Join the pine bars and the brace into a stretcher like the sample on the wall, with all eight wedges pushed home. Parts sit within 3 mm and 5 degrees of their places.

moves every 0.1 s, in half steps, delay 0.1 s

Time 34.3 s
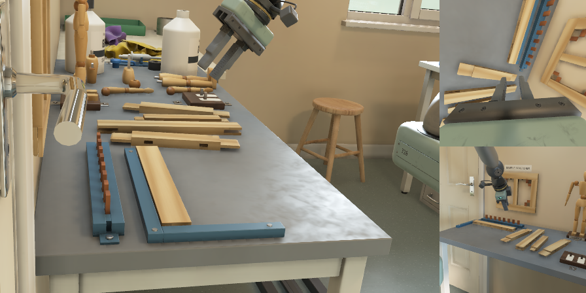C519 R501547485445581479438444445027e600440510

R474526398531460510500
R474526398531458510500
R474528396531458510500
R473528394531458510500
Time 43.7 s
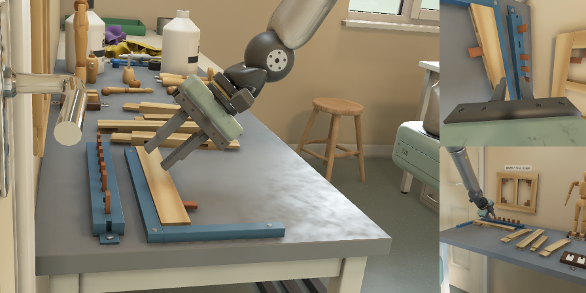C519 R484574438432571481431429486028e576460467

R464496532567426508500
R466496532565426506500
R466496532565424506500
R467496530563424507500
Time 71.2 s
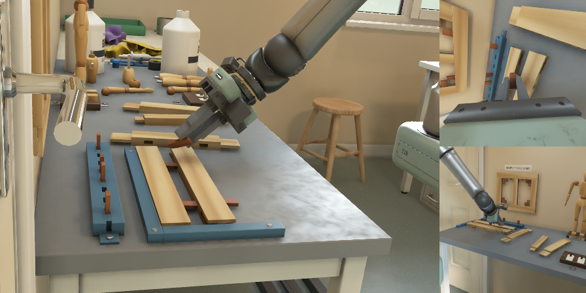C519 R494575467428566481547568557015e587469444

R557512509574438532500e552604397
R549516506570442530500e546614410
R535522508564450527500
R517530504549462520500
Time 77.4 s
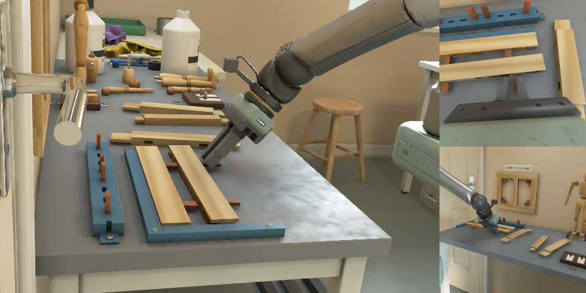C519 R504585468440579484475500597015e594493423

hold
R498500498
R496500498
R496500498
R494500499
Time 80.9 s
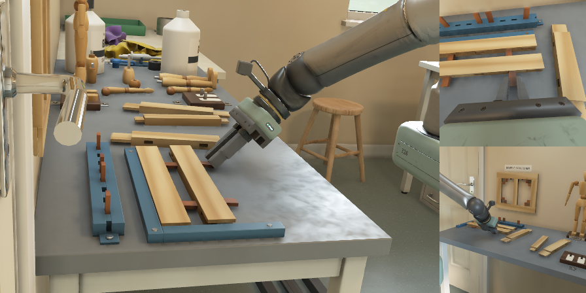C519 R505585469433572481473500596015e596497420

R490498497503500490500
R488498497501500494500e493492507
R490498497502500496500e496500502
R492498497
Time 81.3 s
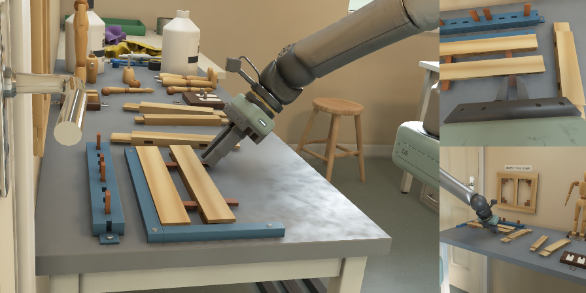C519 R503584468438577483474500597015e595493422

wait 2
R496500498
hold
R496500498500500502510
R496500498500500502509
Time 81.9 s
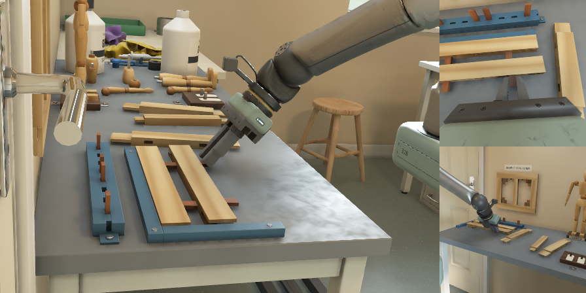C519 R503584468439578484474500596015e594493423

hold
hold
R502500500
R504494500
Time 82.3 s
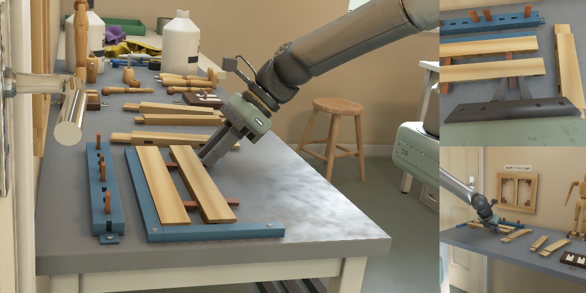C519 R502584468439577484474499596024e594493423

R506484501498502500500
R508474501496508498500
R508468499493516495500
R507472493483538492500
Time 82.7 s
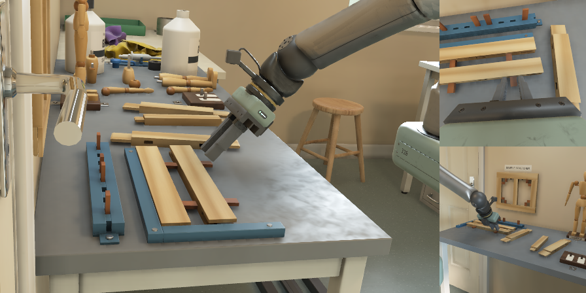C519 R504580468439578485478502598024e596490424

R505480487475560489532
R500488484468578488500e523430538
R498496482465586490500e508430551
R498498484471570495500e498442551
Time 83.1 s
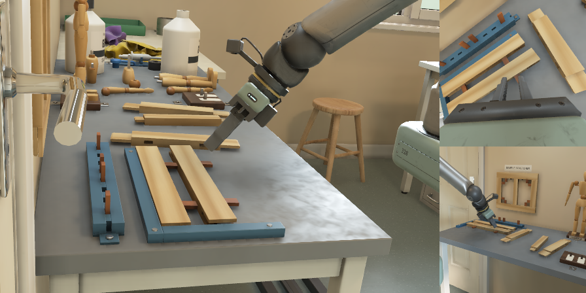C519 R504576465441581498527522594024e602475430

R499498490482550498500
R499500494486538500500
R499502494486536500500
R501502494486536500500e449442601
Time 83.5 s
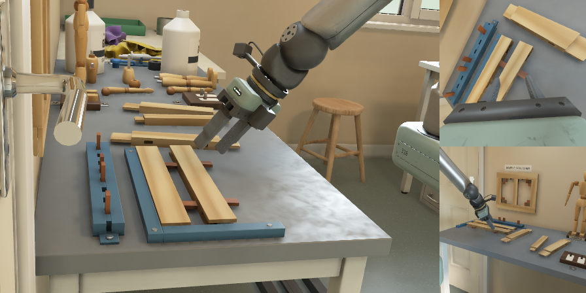C519 R504576463442581507557533575056e600465440

R497496490480548504500
R496492484470572505500
R501498478462588506500
R500500480457594509500
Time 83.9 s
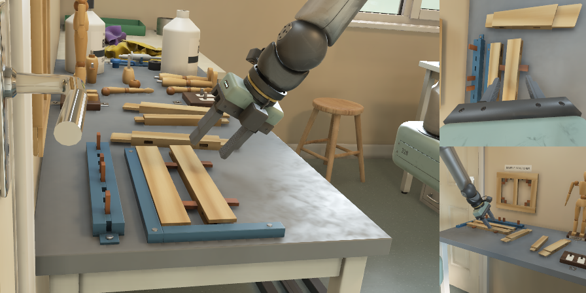C519 R503575460446582518582547532056e590455459

R499500476457594511500
R498498480459594513500
R498498480462596517500
R499498478464596518500
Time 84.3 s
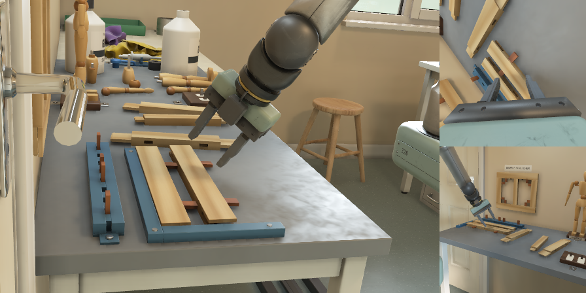C519 R503575456454585527577553464056e588457458

R497496478466596520500
R497496478468596522500
R497498478468596522500e493522479
R498498480466596522500e488518487
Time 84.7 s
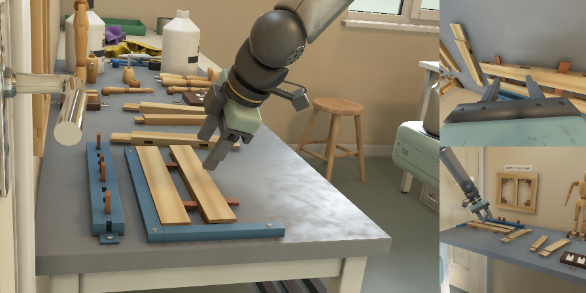C519 R503574450466587536511541410056e588463450

R496496482468598522500
R498496480470598520500
R498498480472598517500
R496500482476596517500
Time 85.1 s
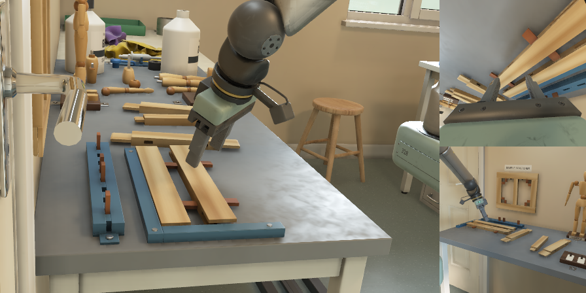C519 R502573447477590536446519418056e586467446

R496508484482584514500
R497518494487564512500
R496524502493542507500
R498524504498520502500
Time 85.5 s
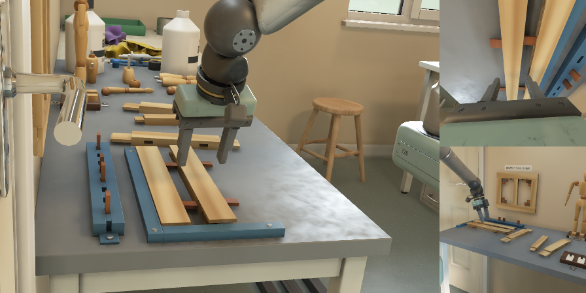C519 R502576444490594533405501468056e583473443

R499518506
hold
hold
hold
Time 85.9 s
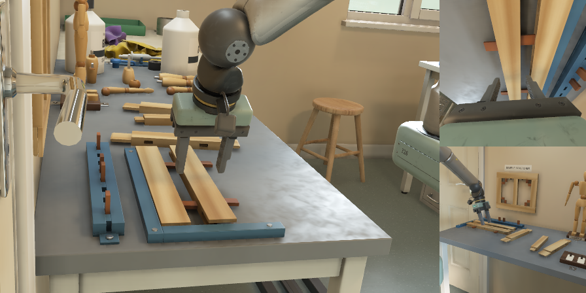C519 R501579445491594534404501473056e582476441

R498506502498500500497
R498514504498500500496
R499522508500500500497
R497528510
R497526510
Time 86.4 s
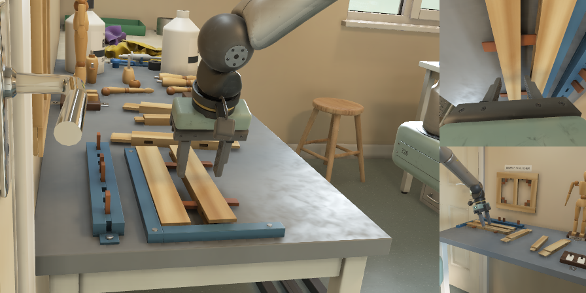C519 R501581446491594533404500473050e581477441

R499518506
R500508502
hold
hold
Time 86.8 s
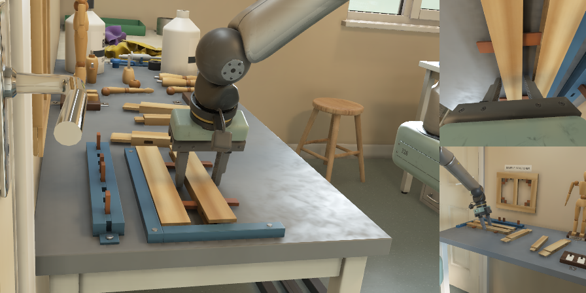C519 R501586447491594533404500473050e579479441

R500500500500500500497
hold
hold
R500498500500500500497
hold
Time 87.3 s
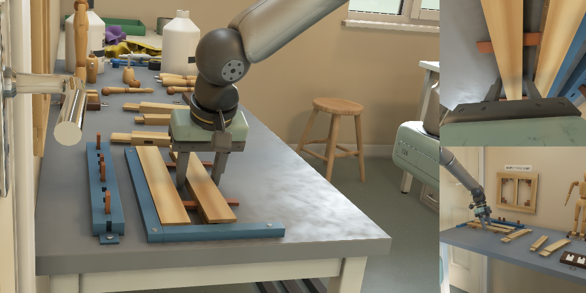C519 R501586447491594533404500473047e579479441

R500500500500500500497
hold
R500500500500500500497
hold
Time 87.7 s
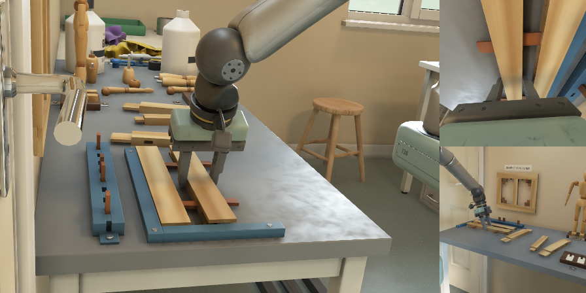C519 R501586447491594533404500473041e579479441

hold
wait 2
R504490502503500490490
R506478503508500479490
R508468517510500467490
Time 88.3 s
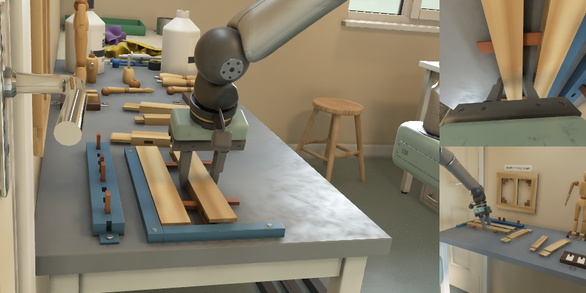C519 R501585447494594534404504473040e578479442

R510460535511500458500
R505468564508498467500
R501480591506492479500
R496490605503478490500
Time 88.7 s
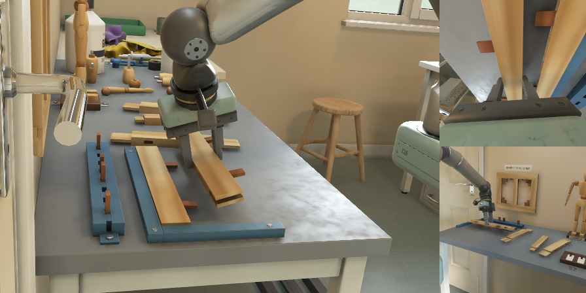C519 R503578453516590540408528474039e571481447

R493498608502460498500
R494500601500440502500
R493498595500426500500
R493498593502420500500
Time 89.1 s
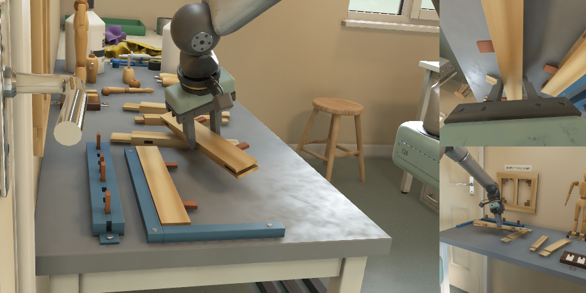C519 R502577478508589545421534448039e571473454

R493498591500418502500
R495498591500418500500
R494500589500420500500
R493506581494428501500
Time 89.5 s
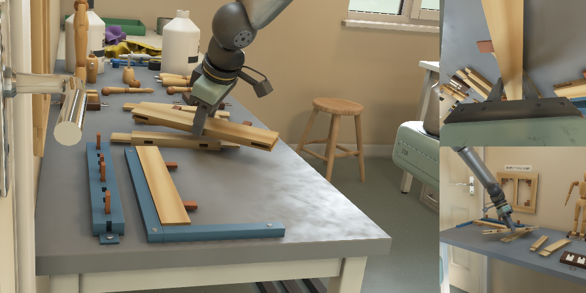C519 R500576499480589542467534412039e576461467

R496510569488440501500
R497516545482462500500
R498520520476482499500e487492614
R499522510471490497500e489500614
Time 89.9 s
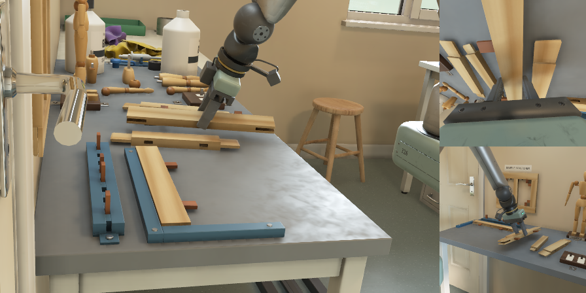C519 R499579514464591521508526404039e574454490

R501526506470494498500e488510620
R500526504471500497500e489518616
R498520500480502498500e493516579
R498510500490500499500
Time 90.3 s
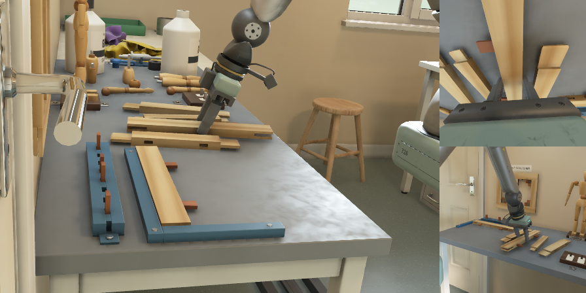C519 R499584515465594500513505401039e572455515

hold
hold
hold
hold
R500502500500500500515
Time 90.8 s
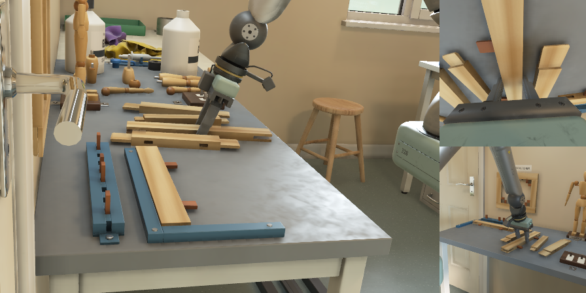C519 R499585515466594496513500401039e572457520

hold
hold
hold
hold
R500494500
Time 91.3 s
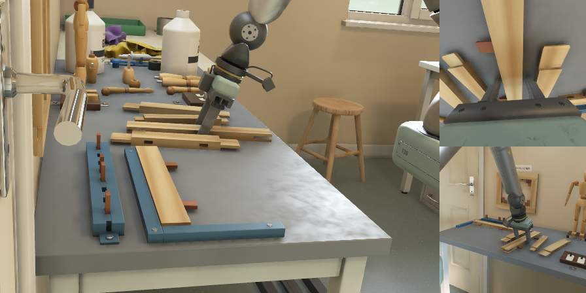C519 R499586515466594496513500401054e571457520

R500486500
R500474500
R500464496
R494460483
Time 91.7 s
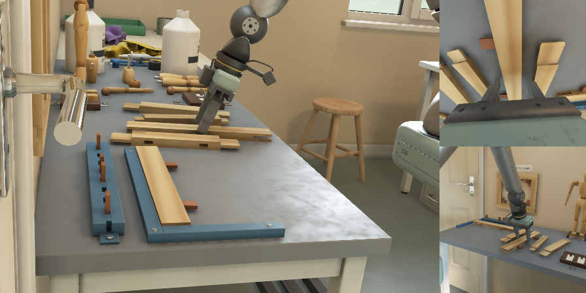C519 R499582515466594496513500401054e573455520

R488464465500502500500
R479476444
R474488431500502502500
R472504437
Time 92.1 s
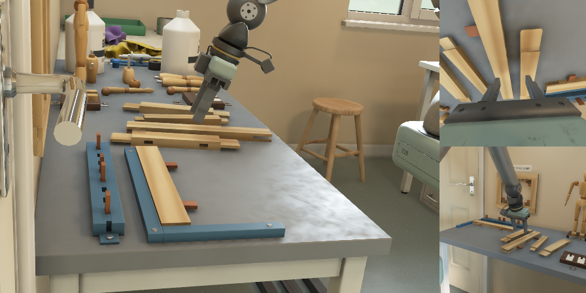C519 R495575506466594496512500401054e576452514

R477516454500502500500
R483520478
R491518491
R496510498
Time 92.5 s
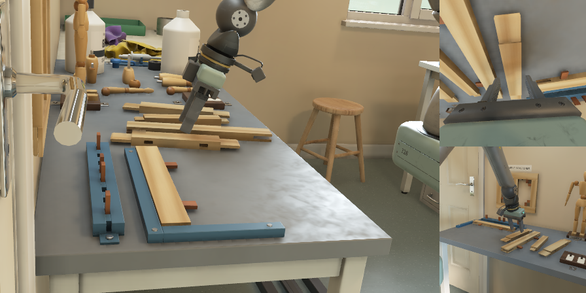C519 R491578497466594497511500401054e571455506

hold
hold
hold
R498506500
R496512498
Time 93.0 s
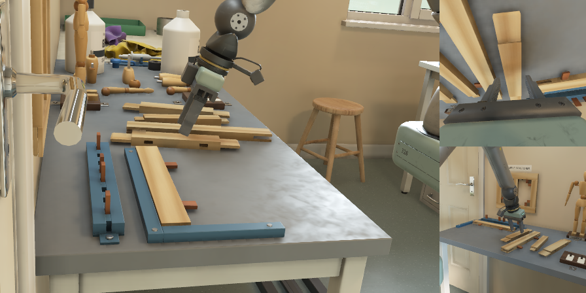C519 R491579497465594496511500401054e570456506

R492522499
R490528499
R490524499
R492516499
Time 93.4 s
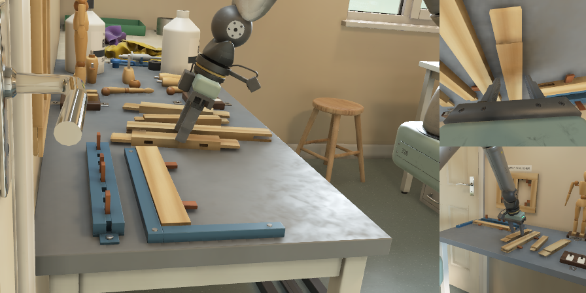C519 R489583497465594496511500401054e567459506

R496508498
hold
hold
R500500500500500500460
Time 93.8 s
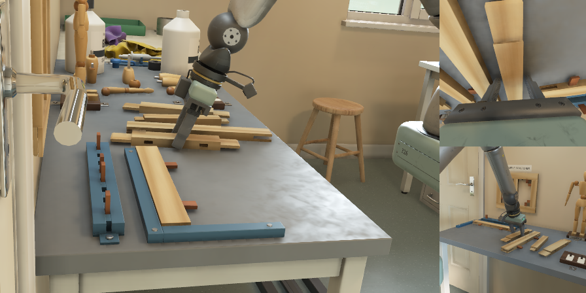C519 R488586497465594496511500401054e565460505

R500500500500500500460
R500500500500500500460
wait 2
R502500500500500500461
hold
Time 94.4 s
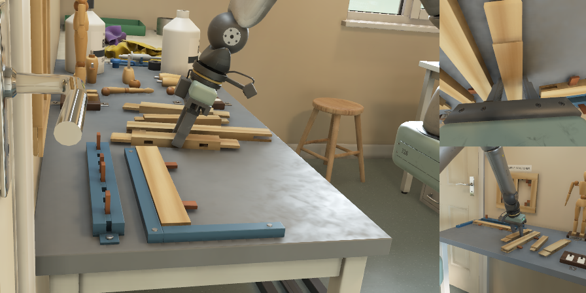C519 R488586497465594496511500401039e565460505

R500500500
hold
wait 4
R500488500
R500476500
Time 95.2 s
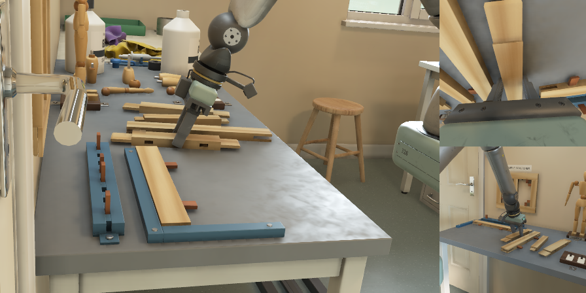C519 R488586497465594496511500401039e565460505

R502458496500496500500
R503448488500488500500
R508454469500470500500
R514468450500450500500
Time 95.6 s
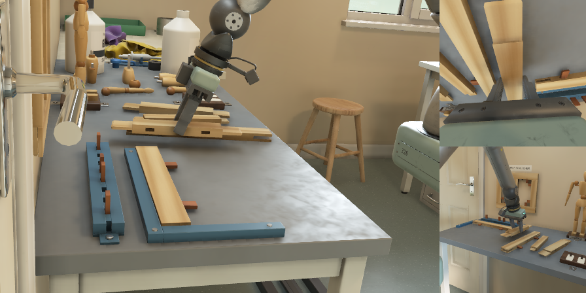C519 R489577495465594495515500401039e570456507

R518484433500434498500
R521494423500426498500
R521502419498420500500
R522500417498420500500
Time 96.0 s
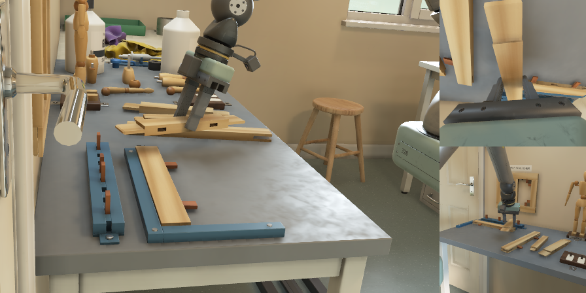C519 R492573484471594483552501415039e571456516

R522500417498420500500
R522500417500420500500
R523502419500420500500
R523504419500422500500
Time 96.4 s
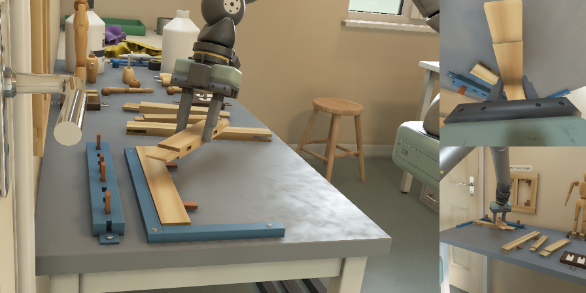C519 R497573463489594467595500468039e564464523

R518512431498432500500
R514522446498448500500
R510536467498468500500
R506544483500484500500
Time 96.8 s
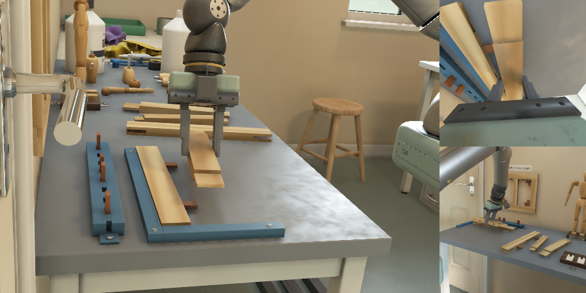C519 R501576448506594466598500519039e554475522

R502536496
R500524500
R500510500
hold
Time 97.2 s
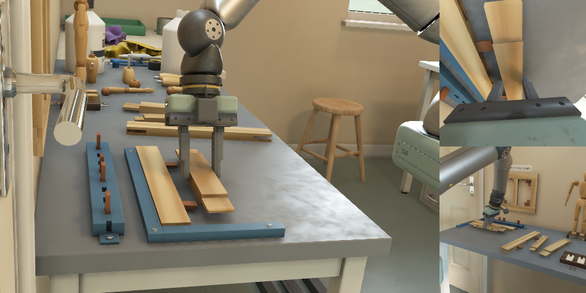C519 R502583446509594466597500526039e551480521

R500500500
hold
hold
R500502500
R500506500
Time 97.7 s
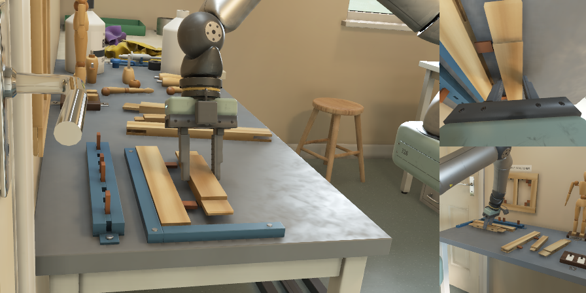C519 R502584446509594466597500526039e550481520

R498508498
R496508498
R494506499
R494502501
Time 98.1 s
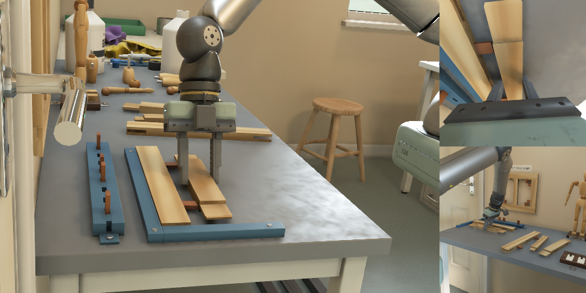C519 R502585446509594466597500526039e550482520

hold
hold
hold
R500502500500500500513
hold
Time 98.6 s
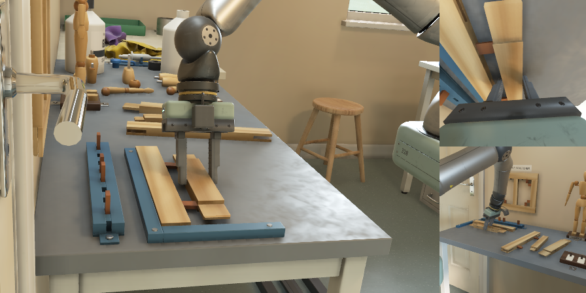C519 R501585446509594466597500526039e549482520

hold
hold
R500498500
R498490500
R498480500
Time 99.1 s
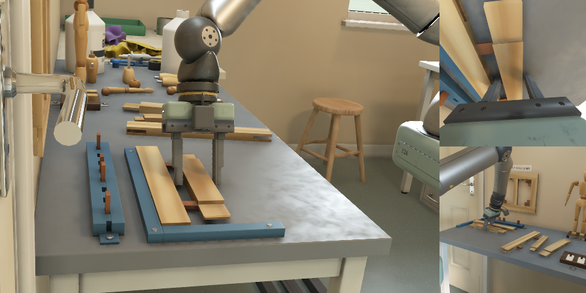C519 R501586446509594466597500526052e549482520

R500468500
R496462498502510500500
R485462494504524502500
R473468489507544505476
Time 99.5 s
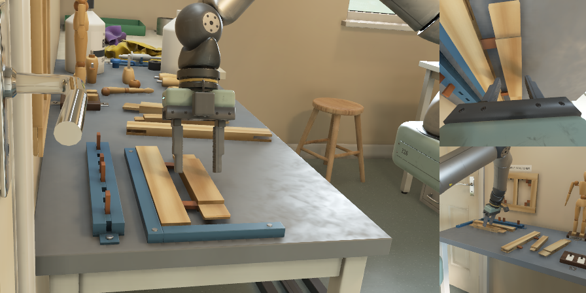C519 R500579446508594466597500523052e552479520

R458480487507566507500
R450488482503582510500
R443492480499590512500
R441490481492592515500
